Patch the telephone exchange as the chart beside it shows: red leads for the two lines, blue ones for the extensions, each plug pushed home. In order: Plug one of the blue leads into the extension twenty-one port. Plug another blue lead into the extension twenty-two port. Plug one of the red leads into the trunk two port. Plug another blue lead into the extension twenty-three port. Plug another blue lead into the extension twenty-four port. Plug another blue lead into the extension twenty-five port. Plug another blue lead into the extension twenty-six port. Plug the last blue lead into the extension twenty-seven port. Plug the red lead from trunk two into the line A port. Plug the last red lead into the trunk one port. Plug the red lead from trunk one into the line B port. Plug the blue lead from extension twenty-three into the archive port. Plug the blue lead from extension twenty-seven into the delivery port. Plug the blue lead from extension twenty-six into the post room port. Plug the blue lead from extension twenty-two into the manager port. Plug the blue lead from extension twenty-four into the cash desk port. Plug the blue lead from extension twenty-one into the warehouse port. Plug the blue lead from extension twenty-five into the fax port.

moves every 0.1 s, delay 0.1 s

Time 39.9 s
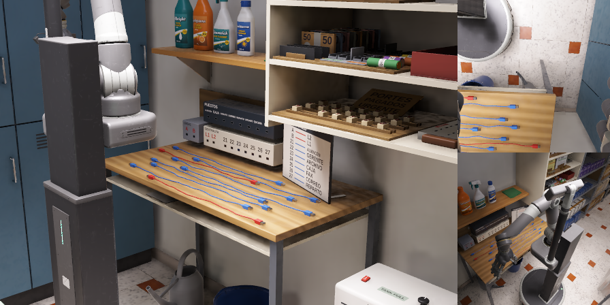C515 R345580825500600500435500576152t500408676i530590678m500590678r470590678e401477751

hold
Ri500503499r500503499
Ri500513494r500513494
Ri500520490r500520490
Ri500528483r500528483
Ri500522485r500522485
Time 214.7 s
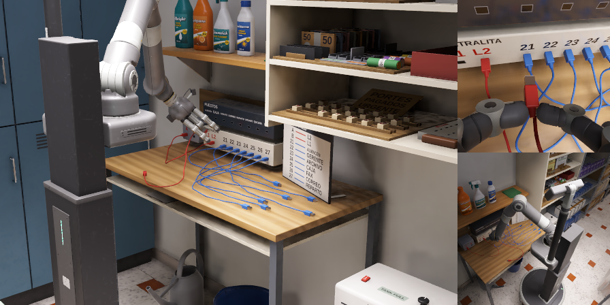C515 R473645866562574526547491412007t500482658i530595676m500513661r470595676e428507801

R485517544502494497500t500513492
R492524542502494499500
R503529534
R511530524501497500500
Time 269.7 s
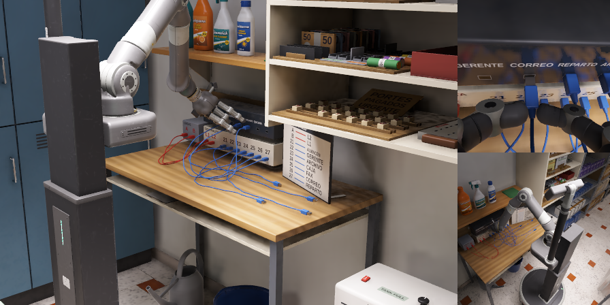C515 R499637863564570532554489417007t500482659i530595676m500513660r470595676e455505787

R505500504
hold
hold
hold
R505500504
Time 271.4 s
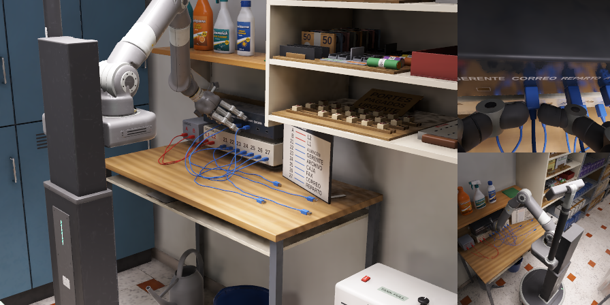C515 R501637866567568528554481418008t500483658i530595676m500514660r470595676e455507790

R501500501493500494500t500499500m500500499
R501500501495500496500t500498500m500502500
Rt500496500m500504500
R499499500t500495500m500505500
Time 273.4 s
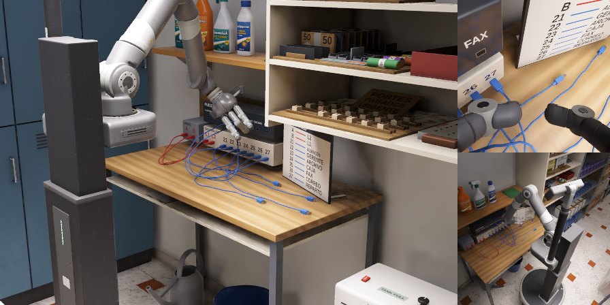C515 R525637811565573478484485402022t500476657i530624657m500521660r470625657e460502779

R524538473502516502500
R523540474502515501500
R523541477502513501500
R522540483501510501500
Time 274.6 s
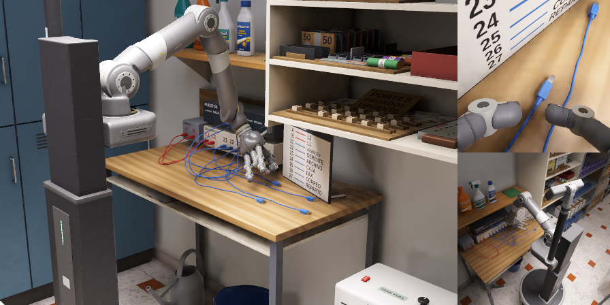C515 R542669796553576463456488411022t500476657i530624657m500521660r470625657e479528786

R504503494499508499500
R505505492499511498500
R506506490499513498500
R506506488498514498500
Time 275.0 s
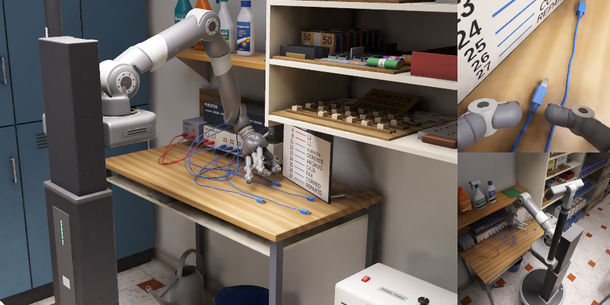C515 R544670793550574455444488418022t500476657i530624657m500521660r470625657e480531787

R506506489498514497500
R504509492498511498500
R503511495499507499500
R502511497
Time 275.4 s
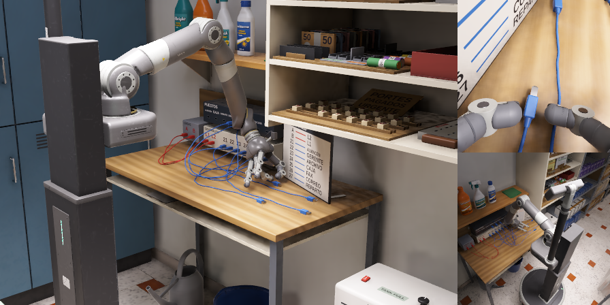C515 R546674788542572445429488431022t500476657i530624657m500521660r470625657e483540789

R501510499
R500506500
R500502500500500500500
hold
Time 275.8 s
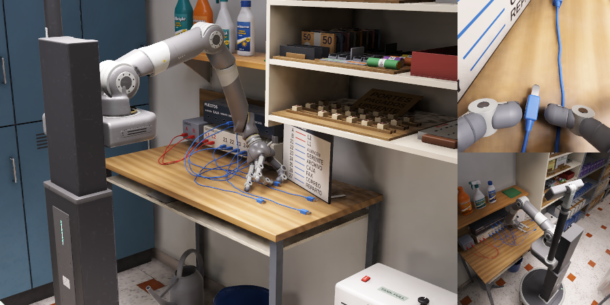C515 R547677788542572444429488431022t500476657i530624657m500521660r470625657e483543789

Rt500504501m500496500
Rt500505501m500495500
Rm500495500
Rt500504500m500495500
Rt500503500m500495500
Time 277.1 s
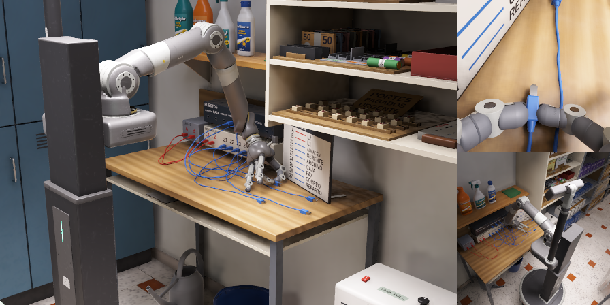C515 R546677788541572444429487431007t500482656i530613666m500513659r470620661e484543789

Rt500516492i500492505m500475484
Ri500492505r500492506
Ri500492505
hold
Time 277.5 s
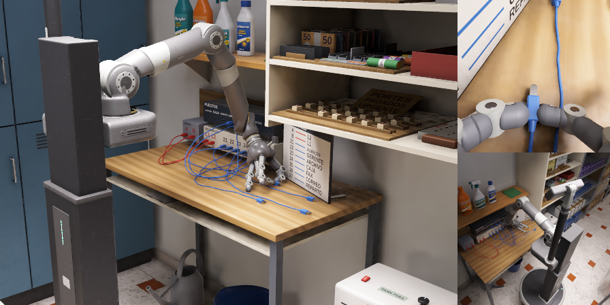C515 R546677788541571443429487431007t500483657i530604672m500513659r470619662e484543789

R500499500
R496490500501499499500
R491479499501496498500t500515491i500500499m500474482r500492506
R479470501501491498500t500514492m500475484r500492505
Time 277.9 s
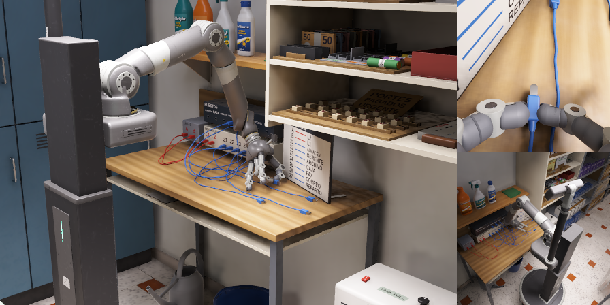C515 R545674788542572444430487430007t500483657i530599675m500513659r470613666e483541789

R468466504500486499500t500510494i500498501m500480488r500492505
R463463508499484500500t500507496i500493503m500485492r500492505e472454496
R463463511498483501500t500507497i500494503m500486493r500492505
R465463514497482501500t500509496i500497501m500483491r500492504
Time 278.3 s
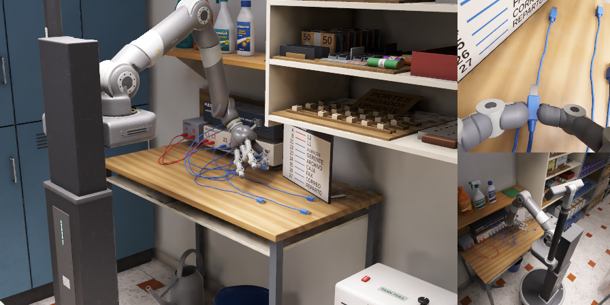C515 R532659790554571455446488416007t500483657i530595677m500513660r470604672e473522788

R466463517497482501500t500511494m500481488r500495502
R467464521495482500500t500513493m500478486
R467466523493482500500t500514492m500476484r500497501
R466469526491480499500t500516491m500474482r500497501
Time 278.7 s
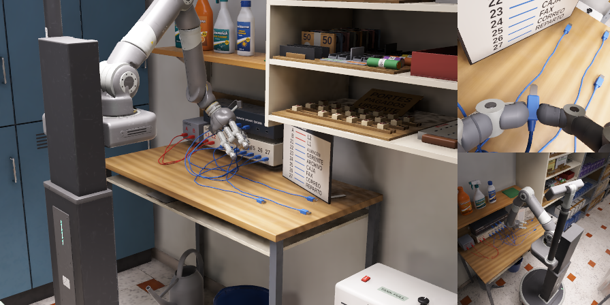C515 R517643799565569468473482405007t500483657i530594677m500513660r470598675e458505785

R465473529489478498500
R465477532485477497500e476493507
R465481535482477495500e478500513
R466486537479477493500e477508522
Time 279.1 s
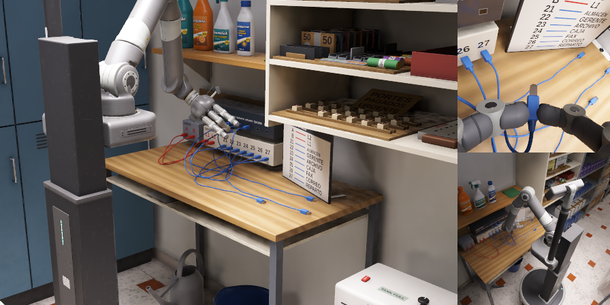C515 R501631812576562480505464407006t500483657i530594677m500513660r470595676e446498785

R466490539477478491500e476516529
R468495543474479488500e475526537
R471499546471481486500e473535542
R474504547469484484500e471545546
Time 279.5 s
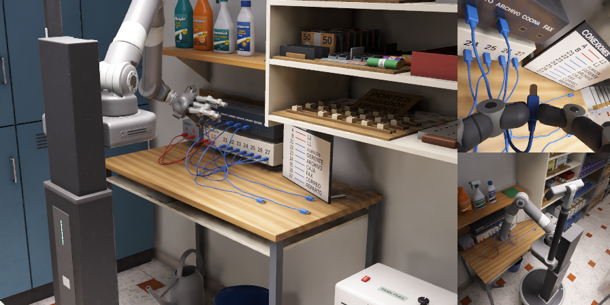C515 R487626830589544489525431432006t500483657i530594677m500513660r470595676e435504796

R477508547468487482500e469554546
R481511547468491482500e469562542
R486513546469495482500e472566536
R498516545473497484500
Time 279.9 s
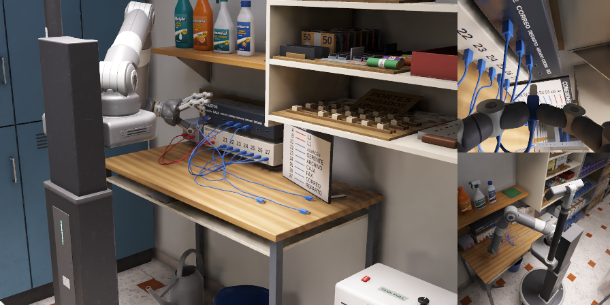C515 R477629851599514490512404476006t500483657i530594677m500513660r470595676e422526815

R511518545479498487500
R524517538488499492500
R531515528496499497500
R528510520e522521501
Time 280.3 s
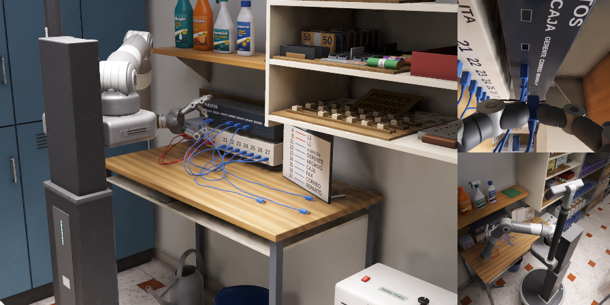C515 R483635869599495490496400503006t500483657i530594677m500513660r470595676e418552824

R521506514
R512503507
hold
Rt500514492m500475484
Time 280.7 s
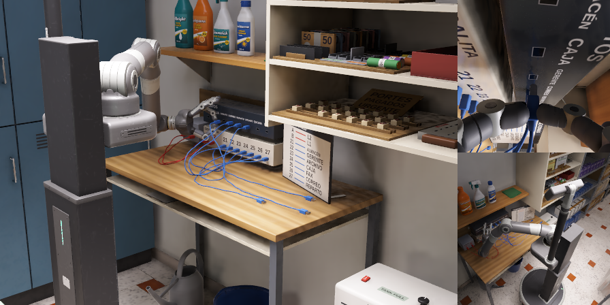C515 R490637874599495491495400503006t500483657i530594677m500513660r470595676e425559824

Rt500511494i500498501m500480487r500497501
Rt500508496i500495502m500485491r500494502
Rt500506497i500497501m500487493r500497502
Ri500500499r500500501
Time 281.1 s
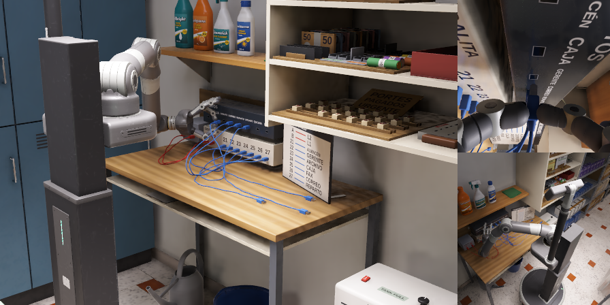C515 R490637874600496491496400502007t500483657i530591678m500513660r470591677e425559824

Ri500503499r500503499
hold
hold
R501499502500501500500
R503499503500502500500
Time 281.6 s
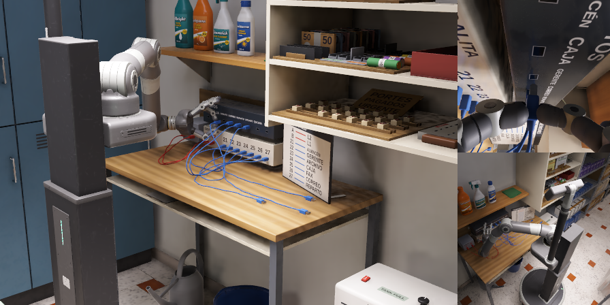C515 R490637874599496491496400502007t500482657i530594677m500513660r470593677e425559824

R504500503
R504500503500501500500
R503500503
R503500503
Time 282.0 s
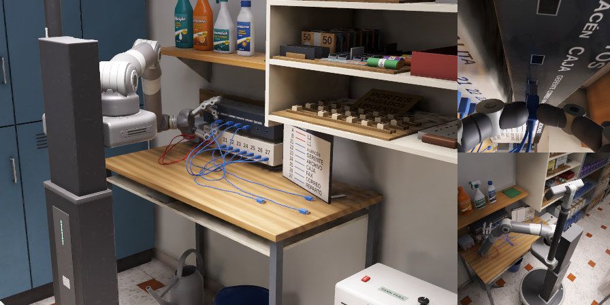C515 R492637875599496489496400502007t500482657i530594677m500513660r470593677e426561824

R504499503
R504499503
R503499503i500501499r500501500
Rt500509496m500485491
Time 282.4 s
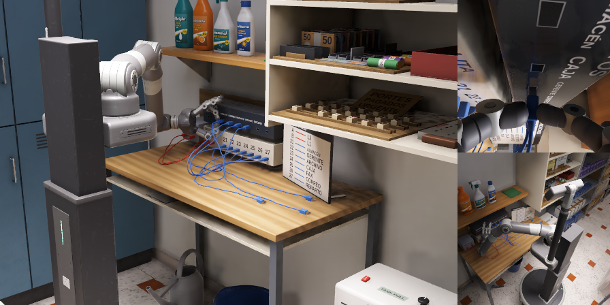C515 R493637877599496489496400503007t500482657i530594677m500513660r470594677e426562824

Rt500510495m500482489
Rt500512494m500480487
Rt500514493m500477485
Rt500516491m500475482
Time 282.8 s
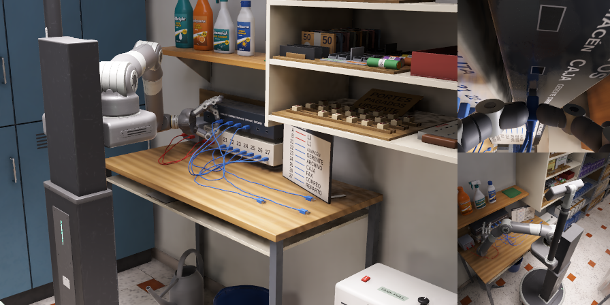C515 R493637877599496489496400503007t500483657i530594676m500513659r470595677e427562824

Rm500474482
hold
hold
hold
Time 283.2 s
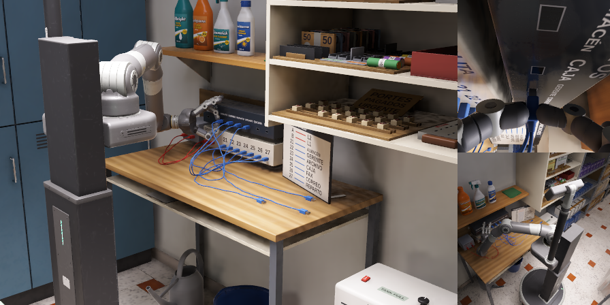C515 R493637877599496489496400503006t500483657i530594676m500513659r470595677e427562824

hold
R504499502
R507499504
R508499506
R508499506
R510499507
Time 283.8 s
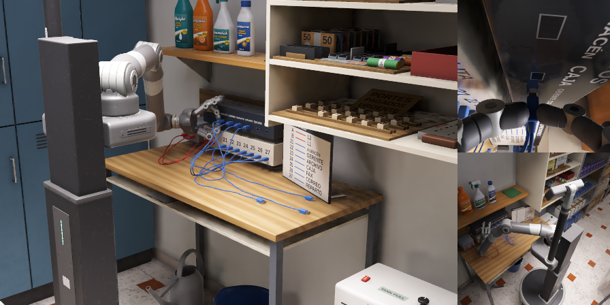C515 R494637878599496489496400502006t500483657i530594676m500513659r470595677e427563824

R511499508
hold
hold
hold
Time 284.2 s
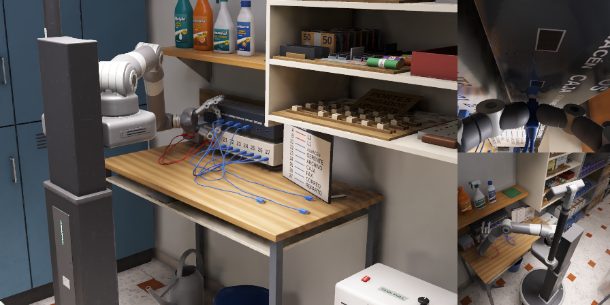C515 R495637879599496489496400502007t500483656i530594676m500513659r470595677e428564824

hold
hold
hold
R506500502t500508496m500486493
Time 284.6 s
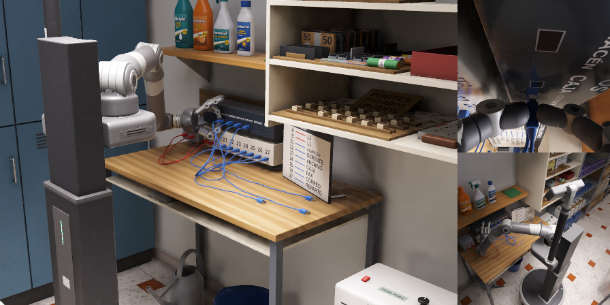C515 R495637879599496489496400502006t500483656i530594676m500513659r470595677e428564824

R503499500t500500501m500499500
R502499499t500498500m500501500
R501500498t500497500m500502500
R500500498t500497500m500502500
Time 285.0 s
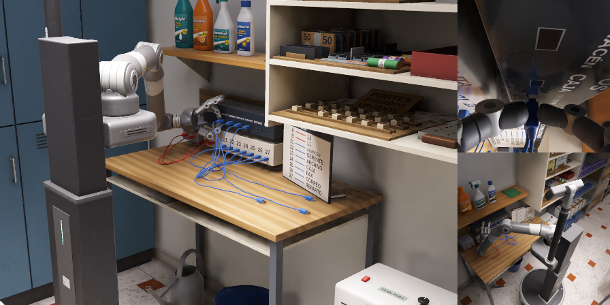C515 R495637879599496489496400502010t500481657i530594676m500514659r470595677e428563824

R498500498m500502500
R496500497t500498500
R495499496t500499500i500509496m500502500r500509496
R494499495i500519490m500502500r500517491
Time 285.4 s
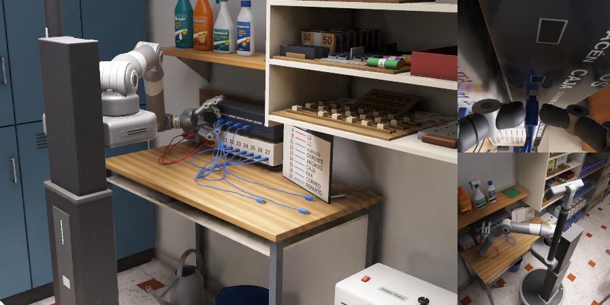C515 R494637878599496489496400502014t500479657i530594676m500516659r470595677e427563824

R495500495t500500501i500520489m500502501r500517490
R495500495i500516489r500514490
R495500496i500511491r500512491
R497500497i500505496m500501500r500512491
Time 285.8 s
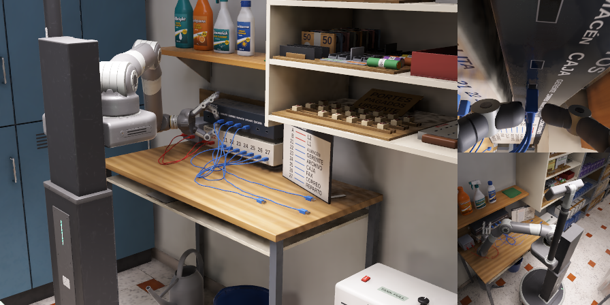C515 R492637876599496489496400502016t500479657i530616664m500518660r470612667e425561825

Ri500506495r500509493
hold
Rt500504500i500506494m500496500r500502498
Rt500505500m500495500
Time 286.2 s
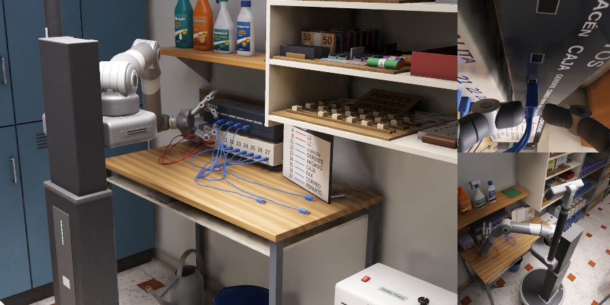C515 R491637875599496489496400502016t500479658i530619662m500518660r470625657e425560825

Rt500505500m500495500
Rt500504500m500495500
Rt500500501m500495500
Rt500498500m500495500
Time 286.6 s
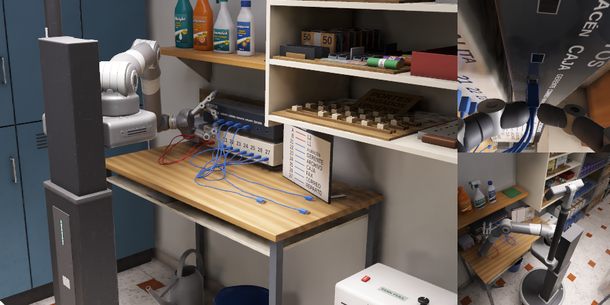C515 R491637875599496489496400502006t500483658i530619662m500513660r470622659e425560825

Rt500502498i500505496m500496497r500502498
Rt500508495i500502498m500489493r500499501
R501500500t500514491i500498502m500482487r500495504
Rt500515491i500493505m500479486r500492506
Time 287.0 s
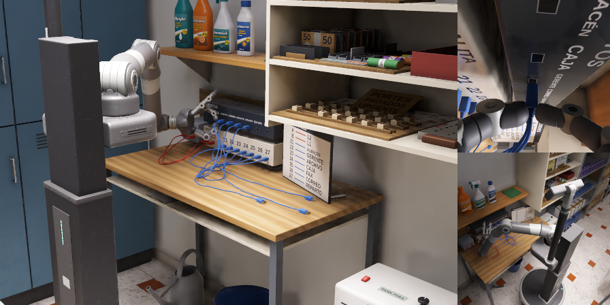C515 R491637875599496489496400502006t500483658i530619662m500512660r470620661e425560825

Rt500513493i500492506m500482489r500491507
R503500502t500509495i500492506m500488493r500492506
R505499504t500509496i500492505m500488494r500492505
R507499505t500510495i500494504m500486492
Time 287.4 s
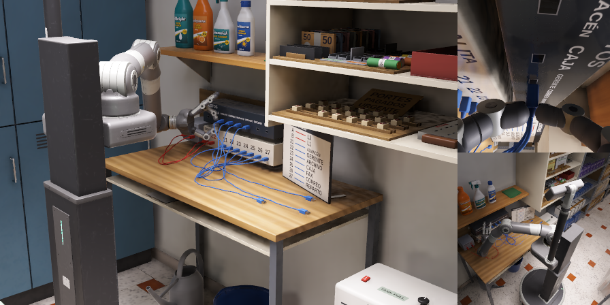C515 R491637875599496489496400502005t500483658i530611668m500512660r470611668e425561825

R509499506t500511494i500497502m500484490r500496503
R511499506t500513493i500496502m500481489r500494504
R512499506t500514492i500497501m500479487r500495503
Rt500515492i500498501m500477485r500501499
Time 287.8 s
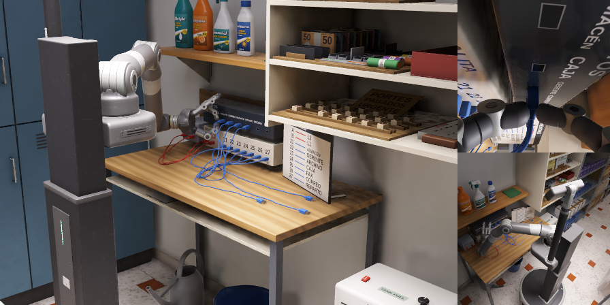C515 R492637877599496489496400503006t500483657i530603673m500513660r470601675e426562825

Ri500496502
Ri500495503
Ri500496502
Rt500511494m500482490r500505497
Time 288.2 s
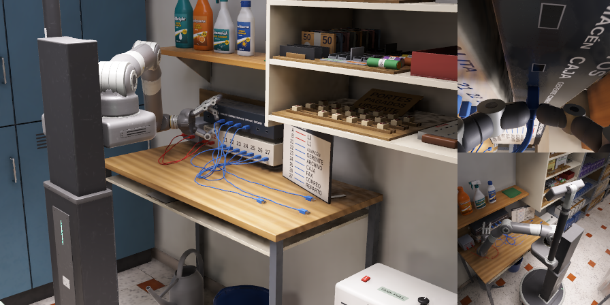C515 R492638877599496489496400503006t500484657i530599675m500513660r470602674e426562825

R507498502t500504498i500501499m500493497r500501499
R504498500t500499500i500503499m500501500r500499501
R503499499t500498500m500502500e505501500
R501499498t500496500m500504500e504501500
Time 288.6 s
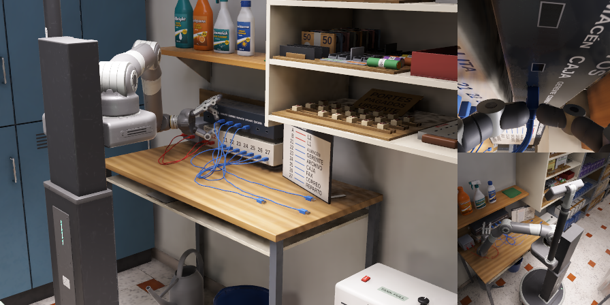C515 R492637876599496489496400502006t500483657i530602674m500513659r470601675e425561825

R501499498t500495500m500505500
R497499499t500492501i500509494m500508500r500512492
R492500500t500496501i500510493m500506501r500511493
R487501500i500517488r500515489
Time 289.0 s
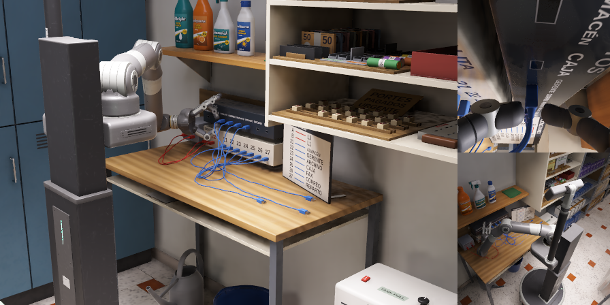C515 R492637876599496489496400502019t500477657i530606671m500519659r470606671e426561824

R482499499i500515489r500509493
R477496495502500501500i500511491
R473488484511501505500i500506495r500506496
R472481473520502509500i500504496
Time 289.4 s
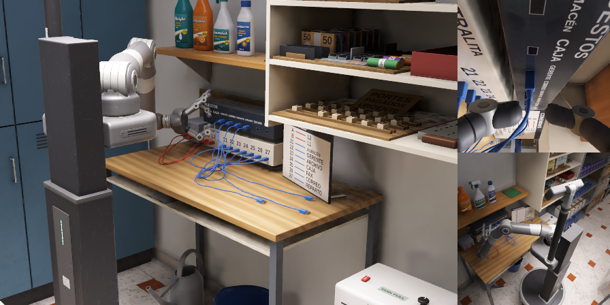C515 R483636874599498489498400499022t500476658i530621661m500522660r470614666e421559825

R477476463527505512500i500505496r500505496e500436484
R484477458530508514500r500507493e511434477
R496484454530512513500e515442474
R506494449529516511500i500501499e517453474
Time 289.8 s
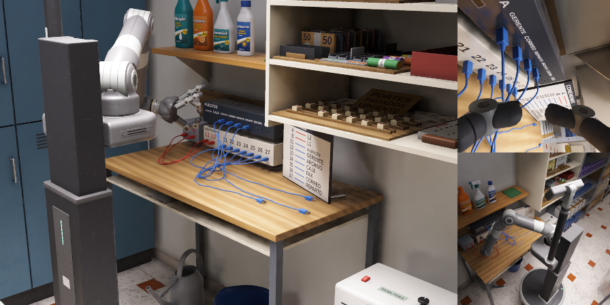C515 R474627858597521486514410459022t500476658i530624657m500522660r470621660e420532818

R515502449526518509500r500505496e519465477
R521507451524519507500r500505496e521473479
R523509452522520506500e522477480
R523509452521520506500r500503497e523479478
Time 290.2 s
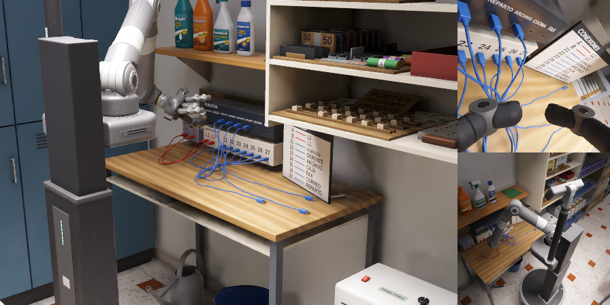C515 R482630833586543473506439421022t500476658i530625657m500522660r470623658e431513805

R524510452520521505500e523481478
R524510452519521504500e523483477
R524510453517520503500
R525510453515520503500
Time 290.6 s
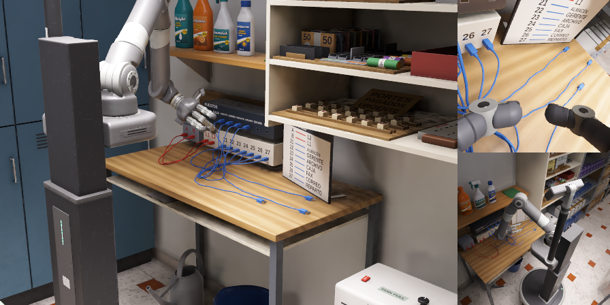C515 R492635812574557464482464408022t500476658i530625657m500522660r470625657e440505796

R527510454513519502500
R527511455510518502500
R528512456508516501500
R529512457507515501500e526501484
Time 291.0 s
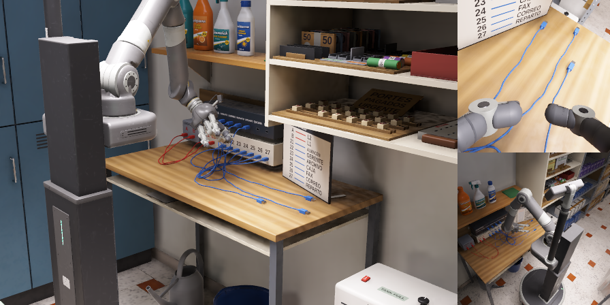C515 R504640792561565455458479412022t500476658i530625657m500522660r470625657e450503788

R530513457505514501500e527503485
R531513457503512500500e526506488
R531513459502511500500
R532513459502510500500
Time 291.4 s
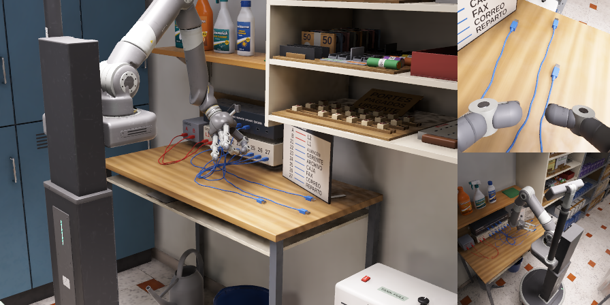C515 R518646773551568448441484421022t500476658i530625657m500522660r470625657e462506783

R533513459501510500500
R532513459501510500500
R532513460501510500500
R532513459501509500500e528515482
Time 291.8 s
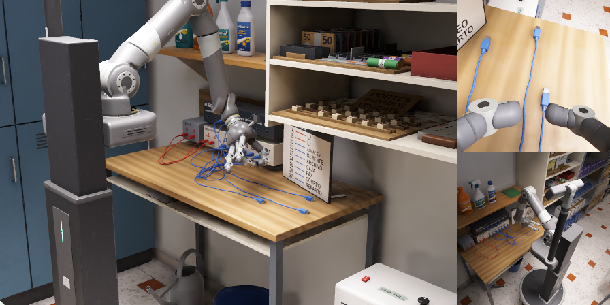C515 R530651757543569442431485430022t500476658i530625657m500522660r470625657e470510779

R532513459501509500500e528516480
R532513459501509499500e526517481
R532515460501509499500
R532516461501508500500
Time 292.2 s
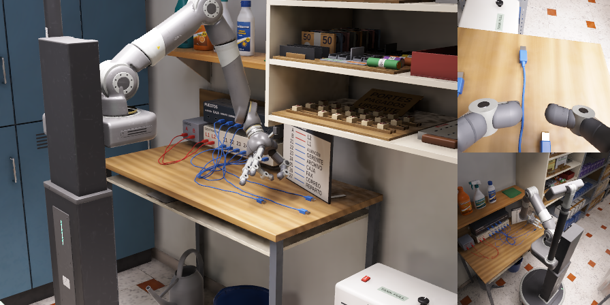C515 R545657739535570437421486440022t500476658i530625657m500522660r470625657e482517771

R531518465501506500500
R528519470500504499500
R521517479
R514513487
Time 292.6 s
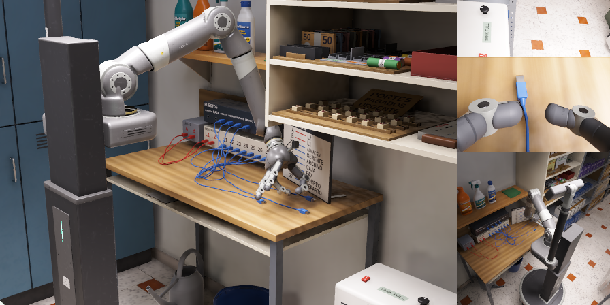C515 R558666724529570434416486448022t500476658i530625657m500522660r470625657e493528763

R507506493
hold
R500500501501500500500
hold
